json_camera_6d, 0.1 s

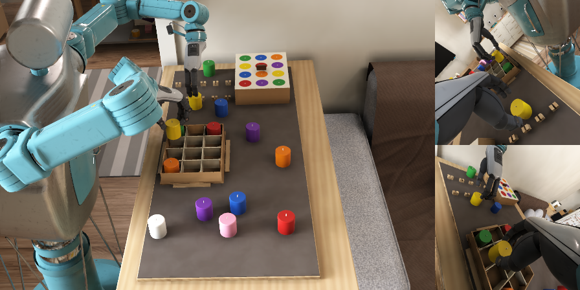R -126 -62 1502, 6 78 62, 88 -34 34, 34, tips 15 23 124, 24 72 125, 6 73 125. L -73 -181 1697, 7 78 62, 3 -62 78, 56, tips 15 -11 125, 24 -82 125, 6 -82 125. Base. Camera 997, -6 -78 -62
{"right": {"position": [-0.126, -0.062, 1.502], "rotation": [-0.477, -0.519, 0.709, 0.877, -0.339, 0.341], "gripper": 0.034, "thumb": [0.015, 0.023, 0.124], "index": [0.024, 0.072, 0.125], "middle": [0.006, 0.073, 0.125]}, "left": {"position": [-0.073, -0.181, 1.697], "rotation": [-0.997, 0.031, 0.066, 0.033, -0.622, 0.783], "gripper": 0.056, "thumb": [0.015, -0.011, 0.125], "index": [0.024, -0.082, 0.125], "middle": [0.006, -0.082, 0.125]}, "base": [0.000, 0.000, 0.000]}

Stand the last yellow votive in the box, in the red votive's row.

{"right": {"position": [-0.124, -0.052, 1.513], "rotation": [-0.475, -0.523, 0.708, 0.878, -0.342, 0.336], "gripper": 0.020, "thumb": [0.015, 0.033, 0.122], "index": [0.023, 0.067, 0.125], "middle": [0.006, 0.069, 0.124]}, "left": {"position": [-0.073, -0.181, 1.696], "rotation": [-0.997, 0.031, 0.066, 0.032, -0.622, 0.782], "gripper": 0.056, "thumb": [0.015, -0.011, 0.125], "index": [0.024, -0.082, 0.125], "middle": [0.006, -0.082, 0.125]}, "base": [0.000, 0.000, 0.000]}
